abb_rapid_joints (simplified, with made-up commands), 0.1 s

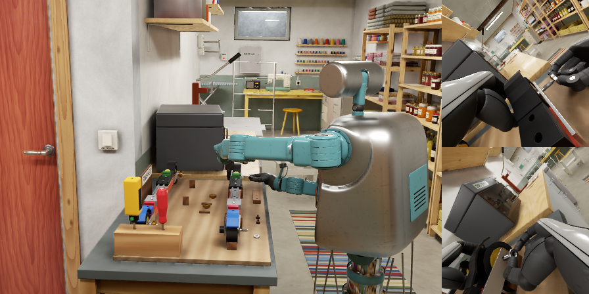R joints 21 20 -37 101 -49 -43 168, 598 -130 942, 82 58 0, 57 -81 -14, 6, tips 17 32 106, 18 62 107, 6 45 64. L joints 92 3 -104 48 118 -21 -27, 663 -83 949, 20 -27 -94, -55 77 -34, 6, tips 15 -33 124, 16 -64 125, 7 -45 63. Torso joints 302. Base. Camera -526 1469 1495, 61 -76 -21, -78 -63 1
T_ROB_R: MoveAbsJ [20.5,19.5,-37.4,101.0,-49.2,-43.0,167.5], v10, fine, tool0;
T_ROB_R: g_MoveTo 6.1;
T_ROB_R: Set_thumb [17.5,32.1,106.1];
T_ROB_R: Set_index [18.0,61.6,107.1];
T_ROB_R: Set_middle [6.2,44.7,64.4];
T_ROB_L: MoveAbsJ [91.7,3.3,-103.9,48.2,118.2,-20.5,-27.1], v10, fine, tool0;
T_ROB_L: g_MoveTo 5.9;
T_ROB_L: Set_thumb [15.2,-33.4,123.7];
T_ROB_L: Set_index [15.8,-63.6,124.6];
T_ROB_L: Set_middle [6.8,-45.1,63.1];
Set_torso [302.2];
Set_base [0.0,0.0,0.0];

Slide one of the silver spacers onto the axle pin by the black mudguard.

T_ROB_R: MoveAbsJ [20.3,17.3,-35.7,99.5,-49.7,-41.2,166.0], v100, fine, tool0;
T_ROB_R: g_MoveTo 0.0;
T_ROB_R: Set_thumb [17.6,35.0,105.0];
T_ROB_R: Set_index [18.9,58.6,105.7];
T_ROB_R: Set_middle [6.2,44.7,64.3];
T_ROB_L: MoveAbsJ [91.6,3.2,-104.0,48.2,118.2,-20.5,-27.0], v20, fine, tool0;
T_ROB_L: g_MoveTo 0.0;
T_ROB_L: Set_thumb [19.2,-51.4,117.7];
T_ROB_L: Set_index [18.5,-45.6,118.1];
T_ROB_L: Set_middle [6.8,-45.2,63.1];
Set_torso [303.2];
Set_base [0.0,-0.2,0.0];
